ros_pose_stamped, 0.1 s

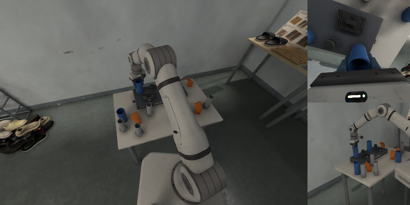R 650 309 127, 0 0 -100, -66 75 0, 54. Base. Camera -1 155 753, 62 4 -79, 6 -100 0
pose: {position: {x: 0.6503, y: 0.3094, z: 0.1270}, orientation: {x: 0.350, y: -0.937, z: 0.002, w: 0.002}}
gripper: {position: 0.0537}
base: {forward: 0.0000, left: 0.0000, turn_left: 0.000}

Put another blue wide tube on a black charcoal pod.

pose: {position: {x: 0.6504, y: 0.3095, z: 0.1267}, orientation: {x: 0.350, y: -0.937, z: 0.002, w: 0.002}}
gripper: {position: 0.0647}
base: {forward: 0.0001, left: 0.0000, turn_left: 0.000}
